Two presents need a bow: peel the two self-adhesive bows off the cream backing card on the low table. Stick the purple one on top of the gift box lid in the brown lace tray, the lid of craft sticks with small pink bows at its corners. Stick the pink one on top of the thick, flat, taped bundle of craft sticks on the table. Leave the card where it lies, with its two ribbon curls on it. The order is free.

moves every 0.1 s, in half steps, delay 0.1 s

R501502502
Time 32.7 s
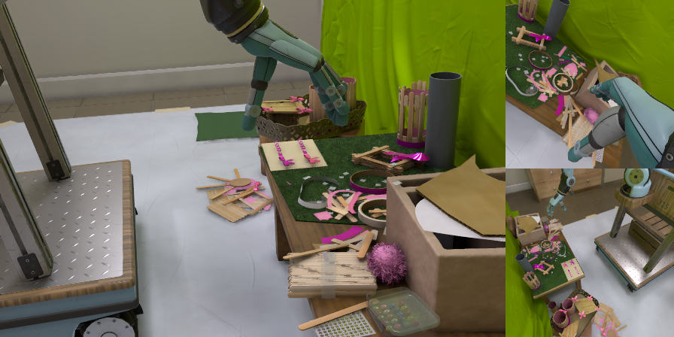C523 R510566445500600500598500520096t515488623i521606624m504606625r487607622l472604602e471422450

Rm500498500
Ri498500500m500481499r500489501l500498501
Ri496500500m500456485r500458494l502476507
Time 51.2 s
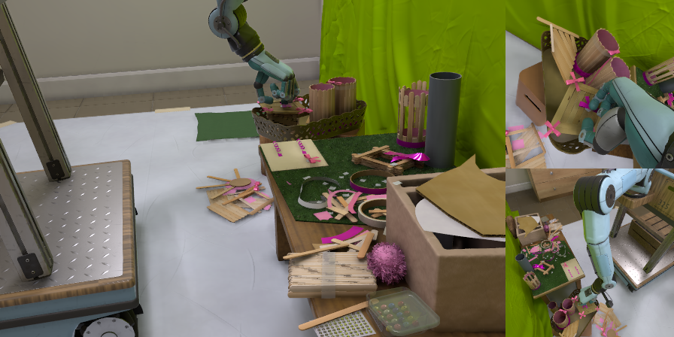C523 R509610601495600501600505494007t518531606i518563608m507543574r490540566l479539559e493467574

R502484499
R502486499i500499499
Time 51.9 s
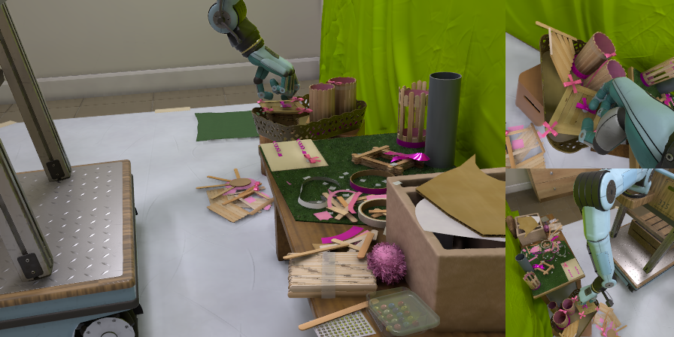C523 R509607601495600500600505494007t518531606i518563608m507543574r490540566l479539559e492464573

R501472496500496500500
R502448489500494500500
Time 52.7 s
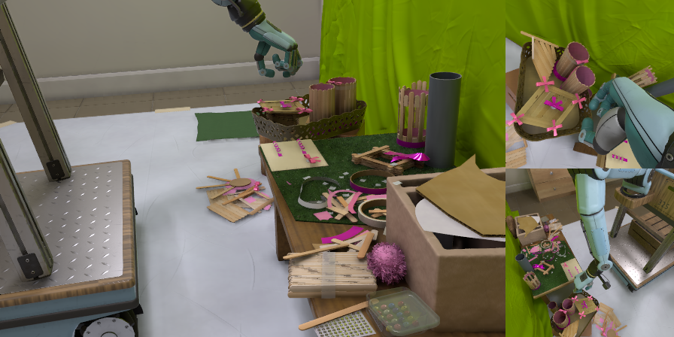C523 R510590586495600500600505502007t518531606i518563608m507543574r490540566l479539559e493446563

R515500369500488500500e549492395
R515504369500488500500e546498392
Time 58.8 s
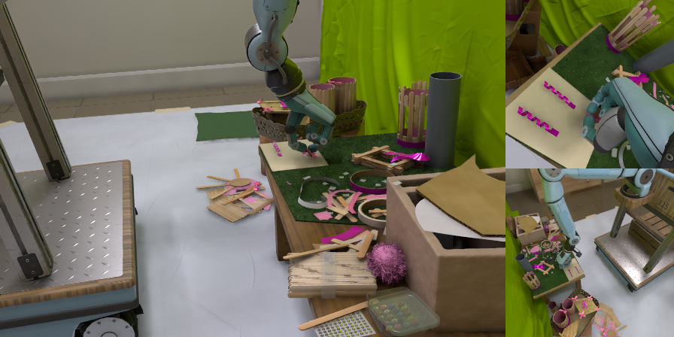C523 R521613529485599496596516524000t517537606i519554608m507544564r490542557l478541552e514464512

hold
R501504497
hold
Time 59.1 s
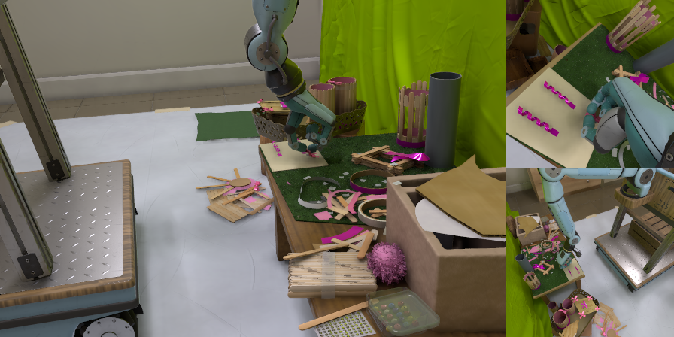C523 R521613528485599496596516524000t517537606i519554608m507544564r490542557l478541552e514464512

hold
R500502500
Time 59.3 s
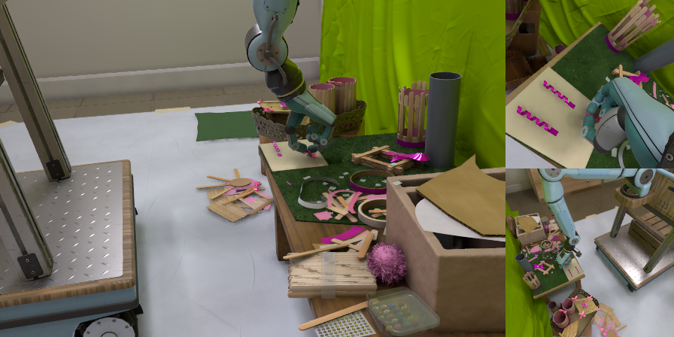C523 R521613528485599496596516524000t517537606i519554608m507544564r490542557l478541552e514464512

hold
Rt501504499i501496498
R500500500
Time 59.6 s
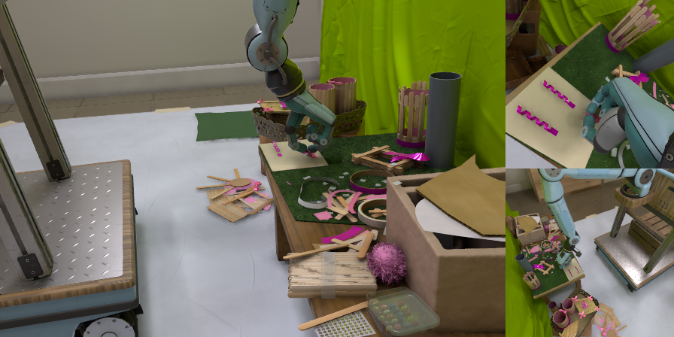C523 R521613528485599496596516524000t517537606i519554608m507544564r490542557l478541552e514464512

R500494494
R500484483501498497500
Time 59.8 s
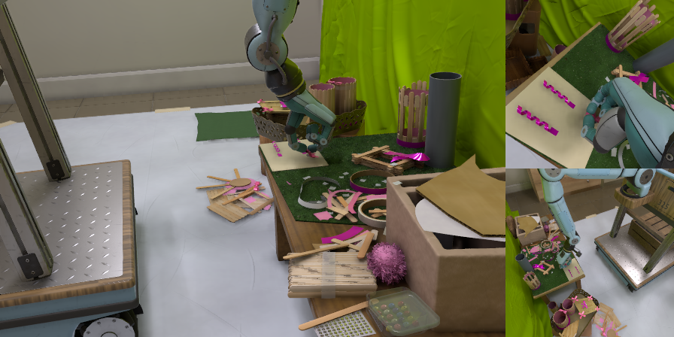C523 R521613528485599496596516524000t518537606i519554608m507544564r490542557l478541552e514464512

R499472468501496497500
R500462453501496497500
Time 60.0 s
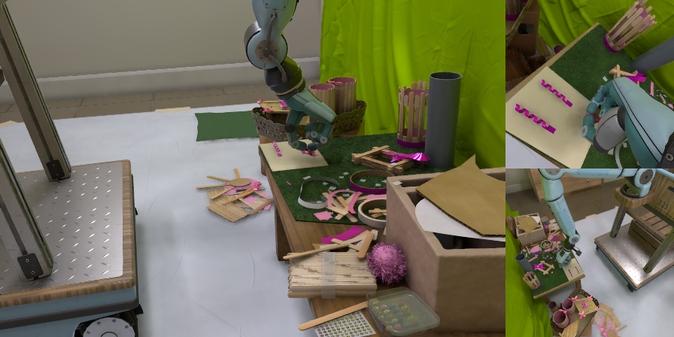C523 R521611527486599496596515525000t518537606i519554608m507544564r490542557l478541552e514463511

R499456432501496497500
R499456415501494497500
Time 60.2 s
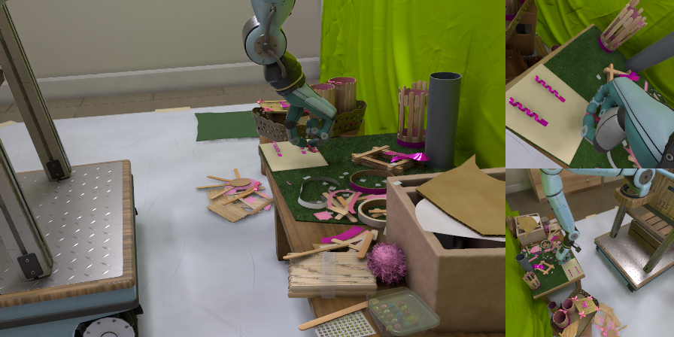C523 R521607522486599496595514526000t518537606i519554608m507544564r490542557l478541552e513460507

R499466396501494496500
R499478386502494495500
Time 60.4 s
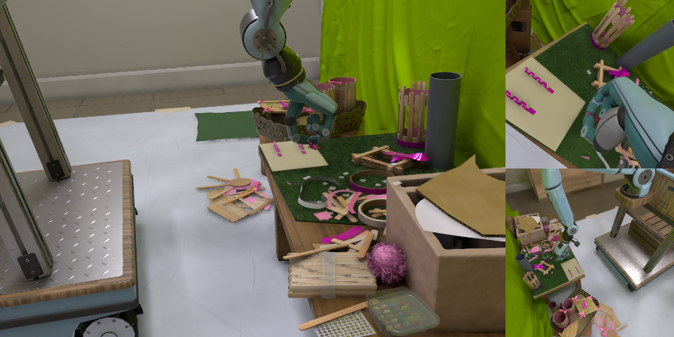C523 R521603515488599497595513528000t518537606i519554608m507544564r490542557l478541552e511456500

R498490377502494495500
R497496374503494497500
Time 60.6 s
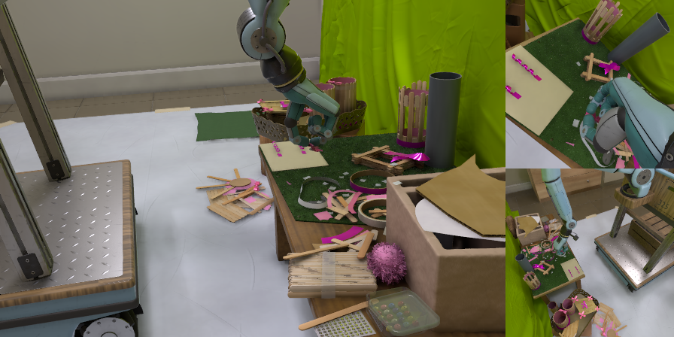C523 R521601505489599497595511530000t518537606i519554608m507544564r490542557l478541552e509453491

R497500374503494497500
R499500373502494495500
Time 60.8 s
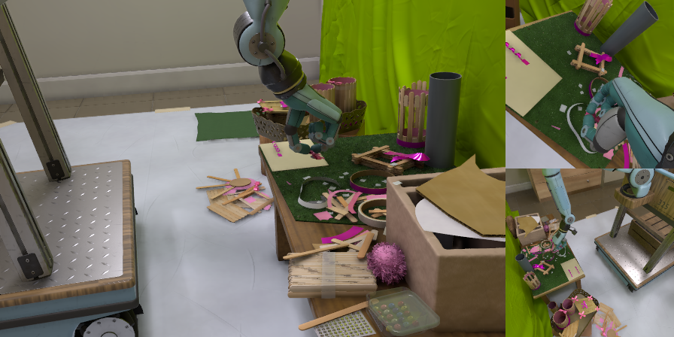C523 R521601494490600497594510531000t518537606i519554608m507544564r490542557l478541552e507453480

R497500374502494495500
R496500372502492495500
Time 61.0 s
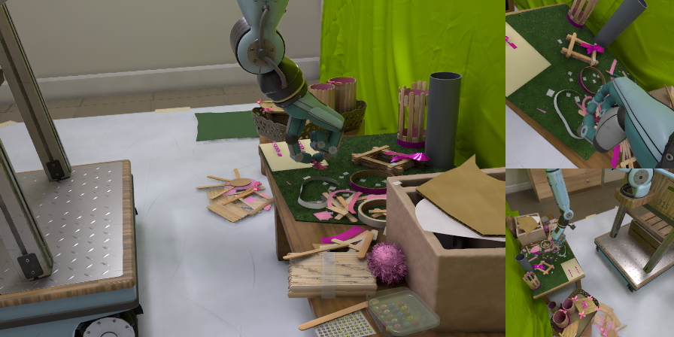C523 R520601483492600498594508533000t518537606i519554608m507544564r490542557l478541552e503453470

R496500372502492495500
R498500371501494496500
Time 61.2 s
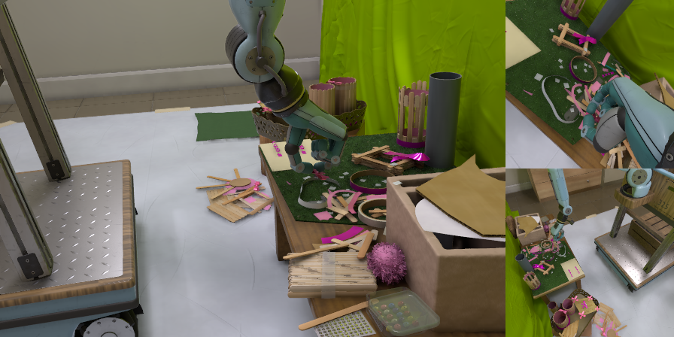C523 R520600472494600498593506536000t518537606i519554608m507544564r490542557l478541552e498453460

R499500373501494496500
R499500373502494495500
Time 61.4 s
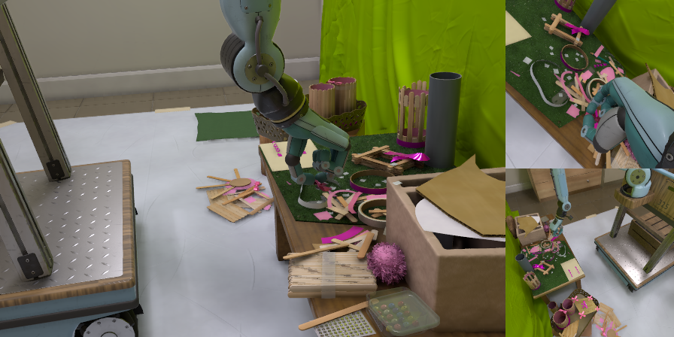C523 R520600461495600499593505537000t518537606i519554608m507544564r490542557l478541552e492453450

R496502372502494495500
R497502374501494496500
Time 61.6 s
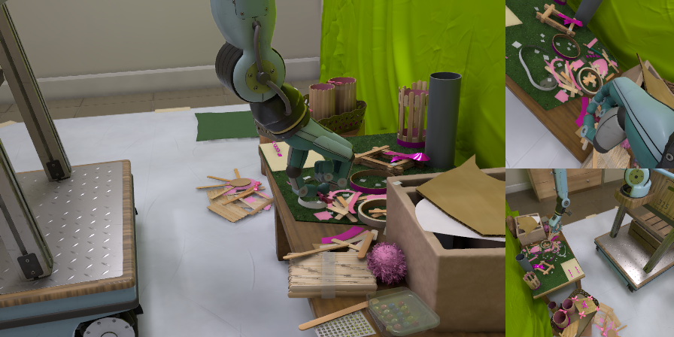C523 R520600451497600499592503539000t518537606i519554608m507544564r490542557l478541552e485454442

R497510380501494496500
R499520390501494496500
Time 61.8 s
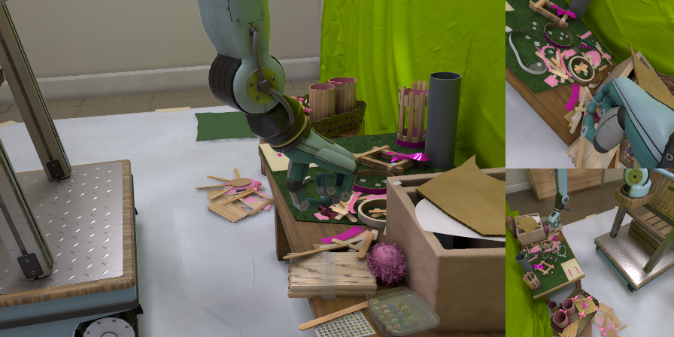C523 R519600440498600500591502541000t518537606i519554608m507544564r490542557l478541552e479455435

R498536411501494496500
R498546437501494496500
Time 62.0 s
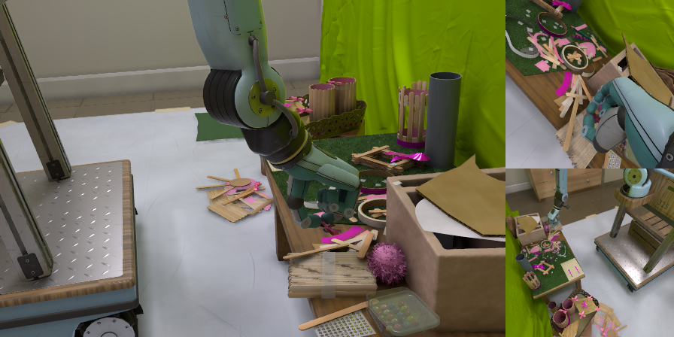C523 R519602430499600500591501542000t518537606i519554608m507544564r490542557l478541552e476458431

R499548462
R501542478501498497500
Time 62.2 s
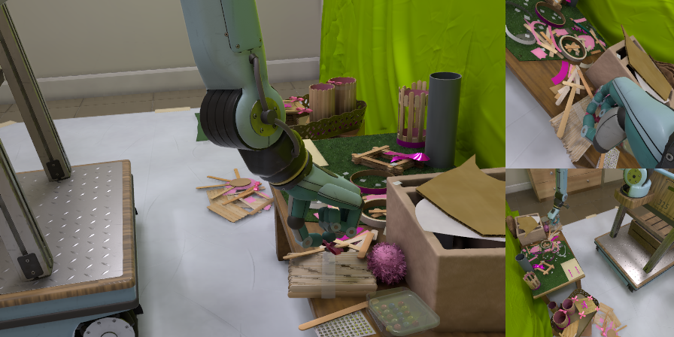C523 R519606425501600500590499544000t518537606i519554608m507544564r490542557l478541552e475463429

R501528491
hold
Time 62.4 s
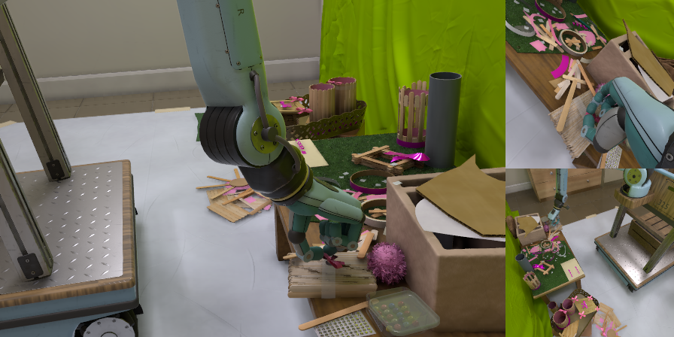C523 R519609424501600501590499544000t518537606i519554608m507544564r490542557l478541552e475467428

hold
hold
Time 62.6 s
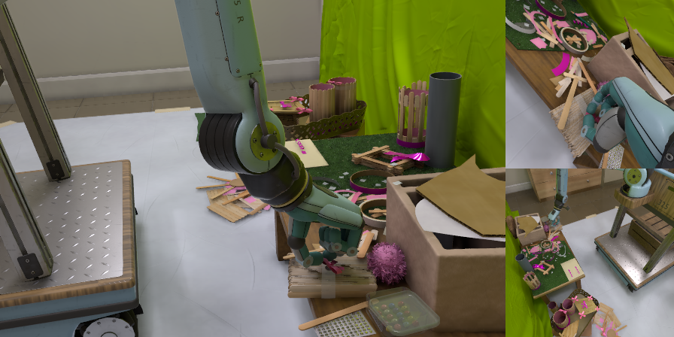C523 R519610423501600501590498544000t518537606i519554608m507544564r490542557l478541552e475469428

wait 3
R501500502
hold
hold
R503502501
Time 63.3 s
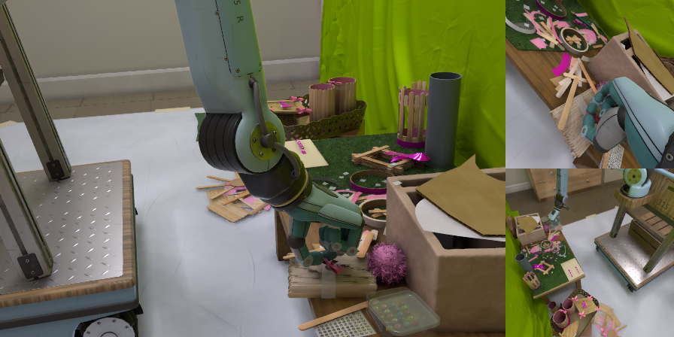C523 R519610424501600501590498544000t518537606i519554608m507544564r490542557l478541552e475469428

hold
hold
hold
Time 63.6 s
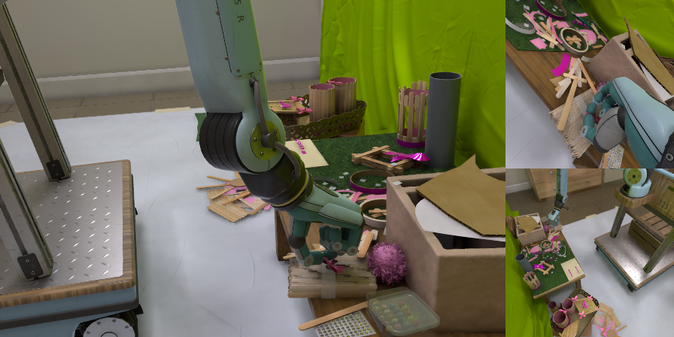C523 R519610424501600501590498544000t518537606i519554608m507544564r490542557l478541552e475469428

R503506501
R504510501
R503512501
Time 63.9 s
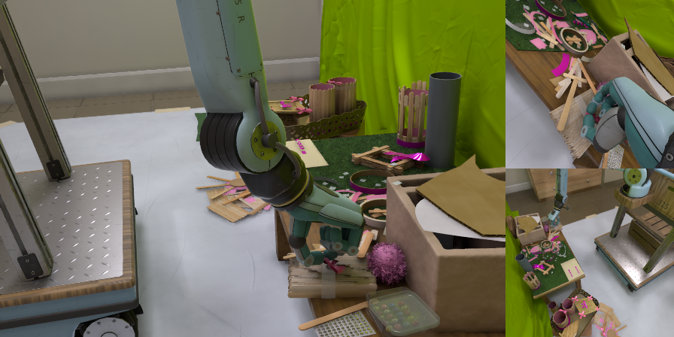C523 R519610424501600501590498544000t518537606i519554608m507544564r490542557l478541552e475469428

R503512501t501502499
Rt500501499i500499499
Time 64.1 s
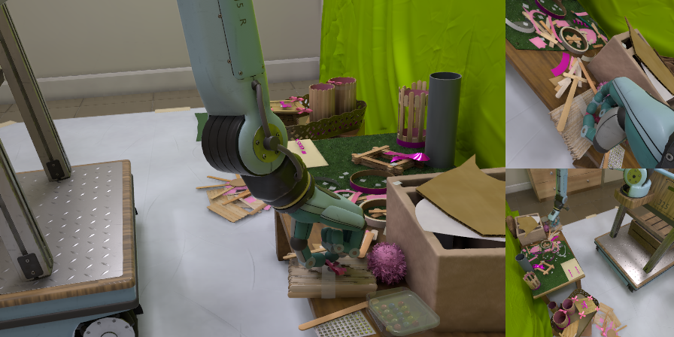C523 R519611424501600501590498544000t518537606i519554608m507544564r490542557l478541552e476470428

Rt500499500i500501500
hold
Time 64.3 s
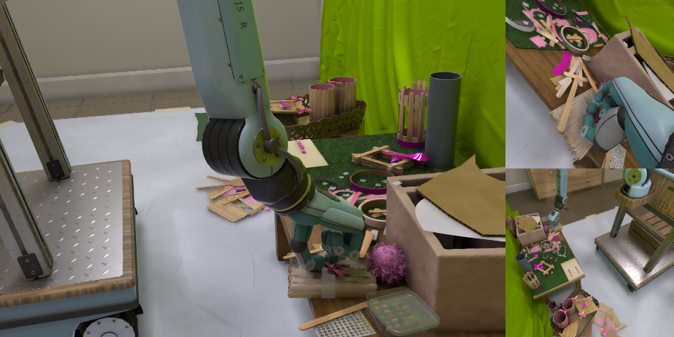C523 R519612424501600501590498544000t518537606i519554608m507544564r490542557l478541552e476471428

Rt500499500i500501500
Rt500499500i500501500
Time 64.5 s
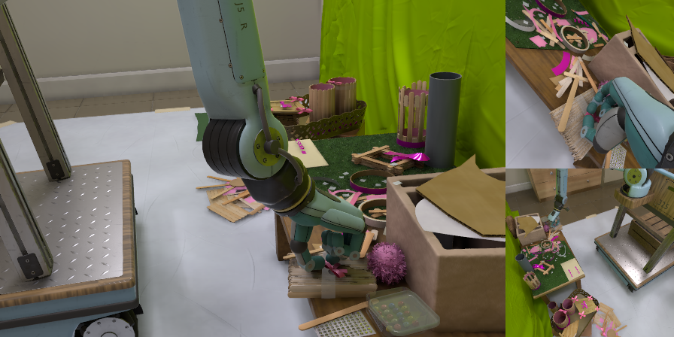C523 R520612424501600501590498544000t518536607i519555608m507544564r490542557l478541552e476471428

Rt500497500i500503500
Rt500498500
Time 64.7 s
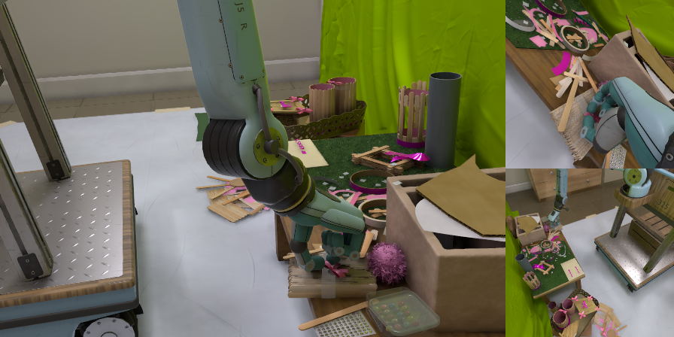C523 R520612424501600501590498544000t518535607i519556608m507544564r490542557l478541552e476471428

Rm500500502r500499501l500500501
Rt500501500i499502500m500499505r500500502
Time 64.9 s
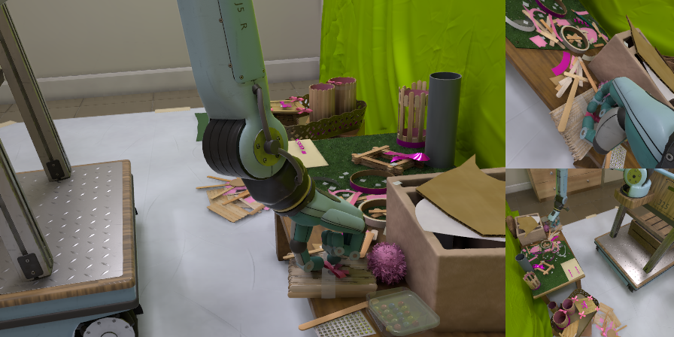C523 R520612424501600501590498544002t518534607i519558608m507544564r490542557l478541552e476471428

Rt500499500i499503500m500499507r500498506l501499505
R498502501m499499507
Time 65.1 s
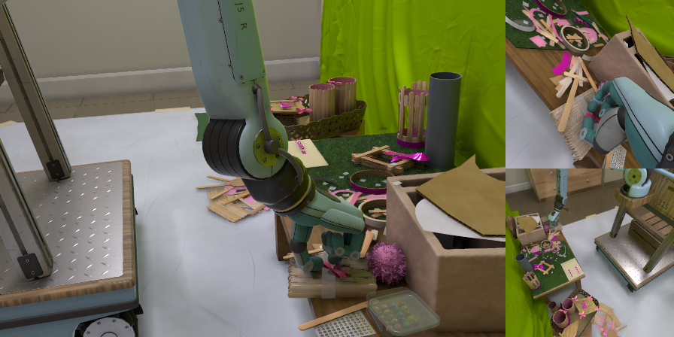C523 R520612424501600501590498544003t518534607i519558608m507544566r490542558l478541553e476471428

R494502502t500499500r500500504l500500503
R493500505t500498500i500503500r500500502l500500502
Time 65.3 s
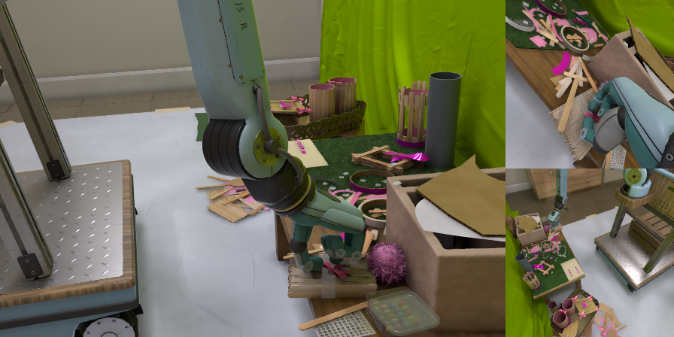C523 R519612424501600501590498544004t518533606i518561608m507543571r490540562l479540556e476471428

R494498506t500498500i500502499m500501502r500500502l500500502
R498494505
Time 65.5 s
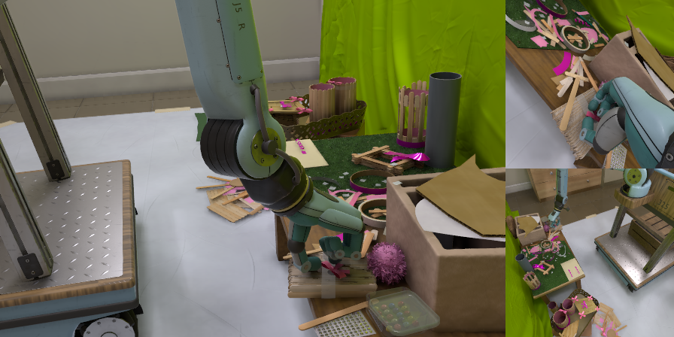C523 R519612424501600501590498544005t518533606i518562608m506543573r490541564l478540557e475470428

R499492503499498503500r500500502
R502490499l501499501
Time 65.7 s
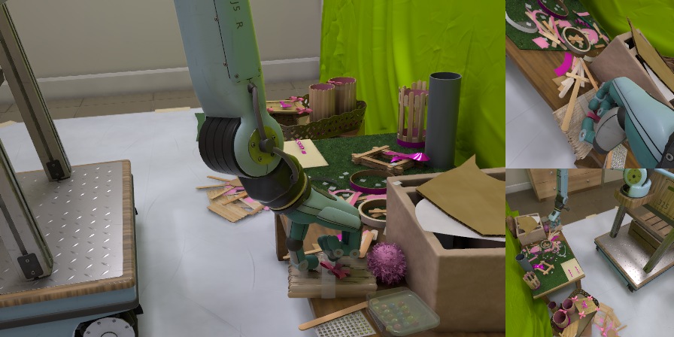C523 R518611424501600501590498544007t518531606i518563608m506544574r490540565l478540559e475470428

R502490495498500505500
R503494490
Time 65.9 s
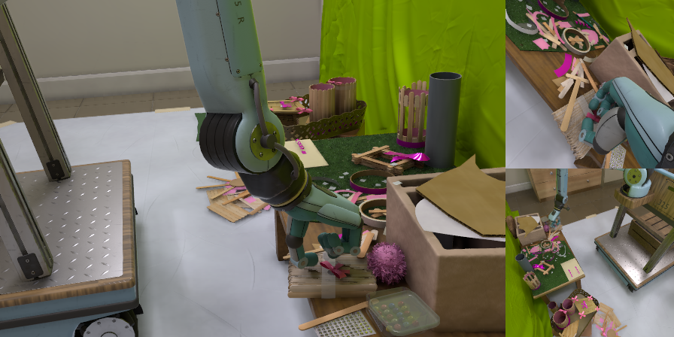C523 R518610424501600501589499545007t518531606i518563607m506544574r490540566l478540559e476469428

R502496489498500505500
R502498489
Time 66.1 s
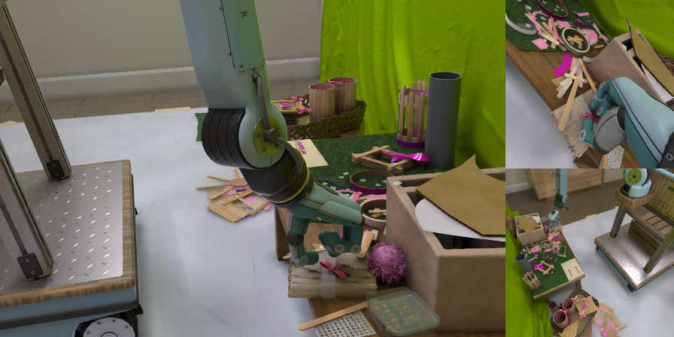C523 R519610424499600500589501545007t518531606i518563607m506544574r490540566l479539560e476468429

R504496488497500503500
R502498487497500503500
